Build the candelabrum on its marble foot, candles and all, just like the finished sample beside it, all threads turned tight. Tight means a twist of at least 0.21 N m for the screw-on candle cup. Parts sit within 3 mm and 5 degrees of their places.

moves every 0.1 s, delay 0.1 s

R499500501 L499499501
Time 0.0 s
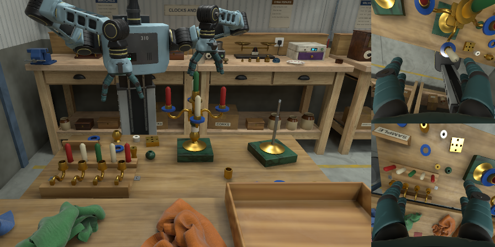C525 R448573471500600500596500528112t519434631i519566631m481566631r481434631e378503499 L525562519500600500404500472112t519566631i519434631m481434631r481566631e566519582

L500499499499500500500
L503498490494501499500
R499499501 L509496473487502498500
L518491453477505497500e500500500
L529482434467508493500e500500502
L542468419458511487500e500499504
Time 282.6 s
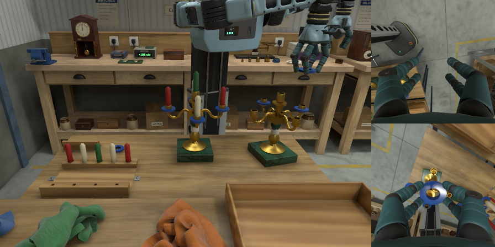C525 R602544457500600500411500454034t519475630i519525631m481528631r481472631e528504469 L682542570500600500599500486053t519534631i519466631m481466631r481534631e651497640

Ri502488497m502487497r502513497
Ri502488497m502487497r502513497
Ri502488497m502487497r502513497
Ri502488497m502487497r502513497
Ri502488497m502487497r502513497
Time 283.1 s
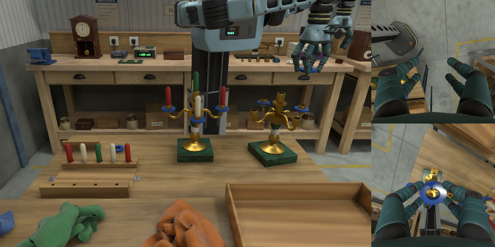C525 R603544457500600500411500454034t519475630i519525631m481528631r481472631e528504469 L683542570500600500599500486053t519534631i519466631m481466631r481534631e651497640

Ri502488497m502487497r502513497
R499500501i502488497m502487497r502513497 L499500501
R498505500i502488497m502487497r502513497e501506500 L498505500e501506499
R498513500i502488496m502487497r502513497e501514500 L498513500e501514499
R498523500i502488496m502487497r502513497e501523500 L498522500e501522499
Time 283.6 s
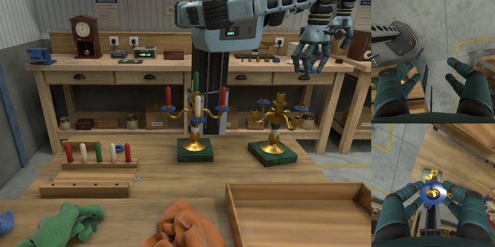C525 R603545457500600500411500454034t519475630i519525631m481528631r481472631e528504469 L683543571500600500599500486053t519534631i519466631m481466631r481534631e651497640

R499529501i502488497m502487497r502513497e501527500 L499529500e500525500
R499531501i502488497m502487497r502513497e500529500 L499531501e500527500
R498529501i502488497m502487497r502513497e500528500 L499529501e500527500
R498527500i502488497m502487497r502513497e500528500 L498526501e501527499
R498525500i502488497m502487497r502513497e501526500 L498524501e501526499
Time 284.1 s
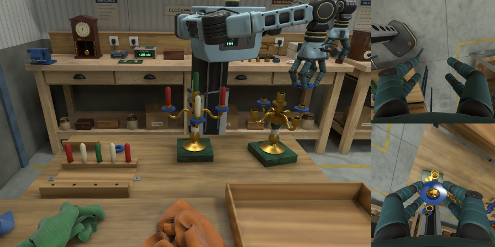C525 R603558457500600500411500454034t519475630i519525630m481528631r481472631e528516469 L683556571500600500599500486053t519534631i519466631m481466631r481534631e651508640

R498523501i502488497m502487497r502513497e501525501 L498523501e501526499
R498518501i502488497m502487497r502513497e502523501 L499519501e502527499
R498511501i502488497m502487497r502513497
Ri502488497m502487497r502513497
Ri502488497m502487497r502513497 L498500500
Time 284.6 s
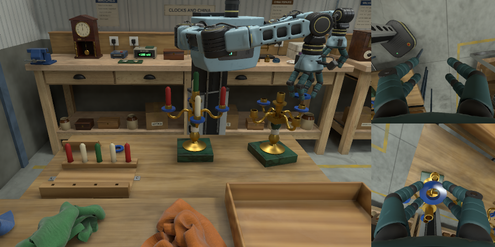C525 R603566457500600500411500454034t519475630i519525630m481528631r481472631e528526469 L683564571500600500599500486053t519534631i519466631m481466631r481534631e651519640

Ri502488497m502487497r502513497
Ri502488497m502487497r502513497
Ri502488497m502487497r502513497
Ri502487497m502487497r502513497
R497506503i502487497m502487497r502513497
R494513506i502488497m502487497r502513497
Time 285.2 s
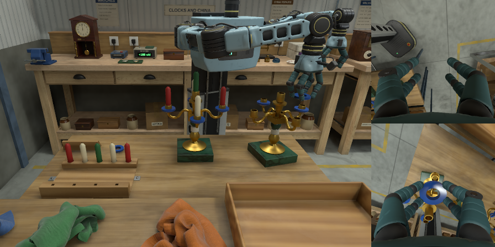C525 R603567457500600500411500454034t519475630i519525631m481528631r481472631e528526469 L683564571500600500599500486053t519534631i519466631m481466631r481534631e651519640

R491525510501501501500i502488497m502487497r502513497
R488532513502502501500i502488496m503487497r503513497
R489532513503502501500i503487496m503487497r503513497
R490526510502501501500i503487496m503487497r503513497
R494515506i503488497m503487497r503513497
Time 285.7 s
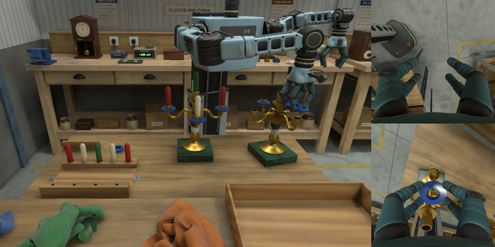C525 R599579462499600502410500455033t519475630i519525630m481528631r481472631e524533468 L683564571500600500599500486053t519534631i519466631m481466631r481534631e651519640

Ri503488497m503487497r503513497
Ri503488497m503487497r503513497
Ri503488497m503487497r503513497
Ri503488497m503487497r503513497
Ri503488497m503487497r503513497
Ri503488497m503487497r503513497
R498500501i503488497m503487497r503513497
Ri503487497m503487497r503513497
Ri503487497m503487497r503513497
R498499501i503487496m503487497r503513497
Ri503488496m503487497r503513497
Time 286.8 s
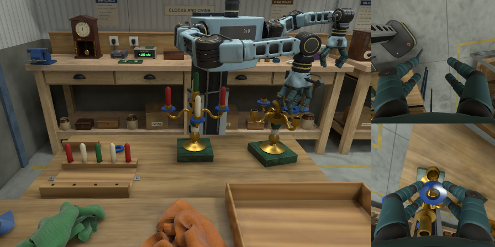C525 R598581463498600502410499456033t519475630i519525631m481528631r481472631e523534468 L683564571500600500599500486053t519534631i519466631m481466631r481534631e651519640

Ri503488496m503487497r503513497
Ri503488497m503487497r503513497
R500500498i503488497m503487497r503513497
R503502491i503488497m503487497r503513497
R506503485500500499500i503487497m503487497r503513497
R508504481i503487497m503487497r503513497
R506504484i503487497m503487497r503513497
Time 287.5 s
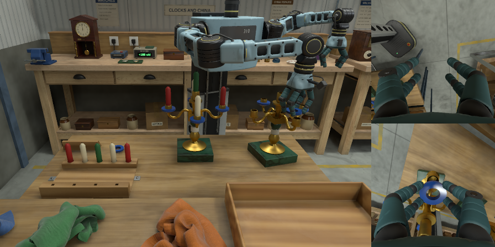C525 R600582458499600503410500455034t519475630i519525631m481528631r481472631e525534468 L683564571500600500599500486053t519534631i519466631m481466631r481534631e651519640

R503505491i503487496m503487497r503513497
R500505497i503487496m503487497r503513497
R499506500i503487496m503487497r503513497
R499506501i503488496m503487497r503513497
R499506501t499507499i503488496m503487497r503513497
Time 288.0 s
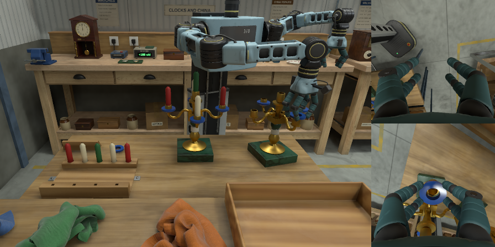C525 R601584456499600502410500455033t519475630i519525630m481528631r481472631e527535469 L683564571500600500599500486053t519534631i519466631m481466631r481534631e651519640

R499505501i503488497m503487497r503513497
Ri503488497m503487497r503513497
Ri503488497m503487497r503513497
R498499500i503488497m503487497r503513497
Ri503488497m503487497r503513497
Ri503488497m503487497r503513497
R499502500i503488497m503487497r503513497
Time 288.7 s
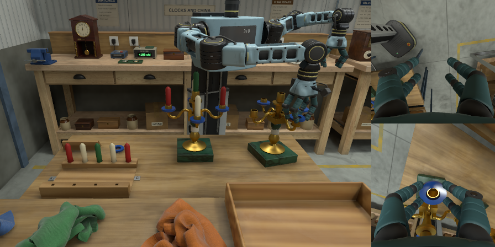C525 R601586456499600502410500455034t518475631i519525630m481528631r481472631e527535469 L683564571500600500599500486053t519534631i519466631m481466631r481534631e651519640

R499507501i503488497m503487497r503513497
R498511501i503488497m503487497r503513497
R498512501i503488497m503487497r503513497
R498509501i503488497m503487497r503513497
R499505501i503488497m503487497r503513497
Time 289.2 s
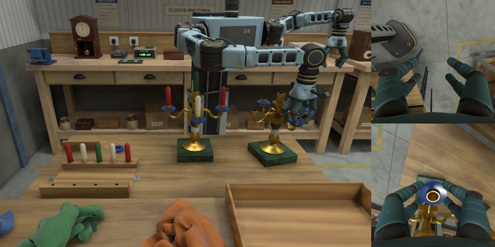C525 R601590456499600502410500455034t518475631i519525630m481528631r481472631e526537469 L683564571500600500599500486053t519534631i519466631m481466631r481534631e651519640

Ri503488497m503487497r503513497
Ri503488497m503487497r503513497
Ri503488497m503487497r503513497
Ri503488496m503487497r503513497
Rt500504499i502493498m502493498r502507498
Rt500501500i500499500m500499500r500501500
Rt500498500i500502500m500502500r500498500
Rt500496500i500504500m500504500r500496500
Rt500492500i500507500m500506500r500494500
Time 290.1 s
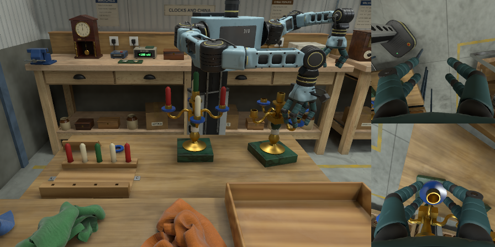C525 R601590456499600502410500455036t518474631i519526631m481529631r481471631e527537469 L683564571500600500599500486053t519534631i519466631m481466631r481534631e651519640

Rt500492500i500508500m500506500r500493500
Rt500495500i500505500m500503500r500497500
hold
hold
hold
R498490501
